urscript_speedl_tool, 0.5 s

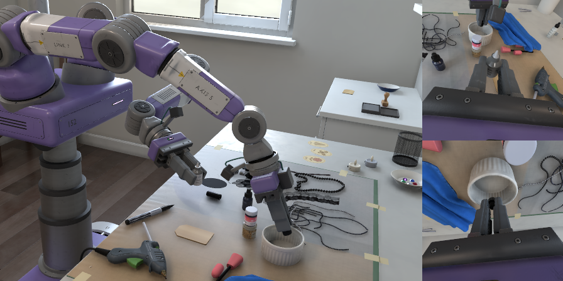R 182 470 722, 40 90 -17, 31 4 95, 11. L -9 430 837, 68 37 -63, -68 0 -74, 23. Camera 549, 2 38 93, 100 -6 0

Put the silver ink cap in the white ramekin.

speedl(in_tool([0.024, 0.003, 0.075, 0.00, 0.00, 0.00]), a=5) # right
rq_move(255) # right
speedl(in_tool([0.000, 0.000, 0.000, 0.00, 0.00, 0.00]), a=5) # left
rq_move(228) # left
